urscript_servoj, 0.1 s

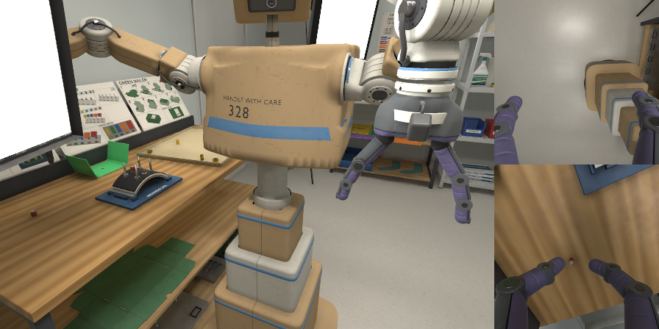R joints -29 120 7 76 -70 31 26, 316 -622 183, 0 0 -100, 41 91 0, 28, tips 0 -22 146, 0 22 146. L joints 144 35 -134 100 -75 39 -126, 388 332 286, 0 0 -100, 0 -100 0, 126, tips 0 75 146, 0 -74 147. Torso joints 499. Base. Camera 787 296 485, -83 -41 -38, -44 90 -2
servoj([-0.5123, 2.0935, 0.1228, 1.3303, -1.2159, 0.5416, 0.4591]) # right
rq_move(199) # right
set_thumb([0.000, -0.022, 0.146]) # right
set_index([0.000, 0.022, 0.146]) # right
servoj([2.5116, 0.6087, -2.3315, 1.7492, -1.3056, 0.6772, -2.1960]) # left
rq_move(0) # left
set_thumb([0.000, 0.075, 0.146]) # left
set_index([0.000, -0.074, 0.147]) # left
set_torso([0.499])
set_base([0.000, 0.000, 0.0000])

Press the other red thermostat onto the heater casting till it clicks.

servoj([-0.4352, 2.0539, -0.0004, 1.3225, -1.1763, 0.5346, 0.1666]) # right
set_base([0.000, 0.000, 0.0002])
